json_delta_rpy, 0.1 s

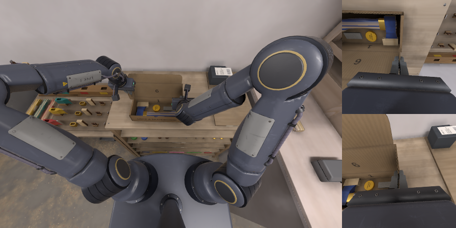R 461 -53 143, 81 0 -59, 0 -100 0, 2. L 481 235 163, 29 -2 -96, 8 100 0, 2. Base. Head 1 60. Camera 39 2 693, 50 1 -86, 2 -100 0

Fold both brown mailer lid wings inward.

{"right": {"position": {"x": -3.0, "y": 0.9, "z": -1.8}, "rotation": {"roll": -0.4, "pitch": -2.8, "yaw": -1.4}, "grip": 0.00}, "left": {"position": {"x": -3.4, "y": -0.3, "z": -2.4}, "rotation": {"roll": -0.1, "pitch": -2.4, "yaw": 0.9}, "grip": 0.00}}
